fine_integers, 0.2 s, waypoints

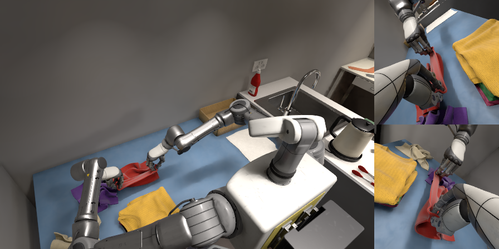R 588 150 104, 1 3 -100, 18 98 3, 2, tips 18 47 131, 25 66 135, 7 65 135, -12 61 131. L 576 373 104, 0 -1 -100, -19 98 -1, 0, tips 18 -45 133, 27 -60 136, 6 -58 135, -12 -53 132. Base. Camera -120 446 1081, 63 -42 -66, -52 -85 5
58759,15011,10396,2817,31255,484,197,1830,4732,13093,2502,6582,13529,668,6516,13475,-1164,6077,13108,57561,37291,10435,-2956,31259,-97,0,1769,-4495,13334,2699,-5963,13582,623,-5784,13539,-1160,-5253,13179,0,0,0

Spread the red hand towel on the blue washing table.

59329,14250,14194,3364,31223,658,0,1930,6230,12491,2312,5088,13005,568,5816,13275,-1164,5977,13108,58529,36650,14304,-3629,31137,-402,0,1959,-6742,12345,2236,-4349,12894,623,-5101,13153,-1161,-5245,13179,7,4,0
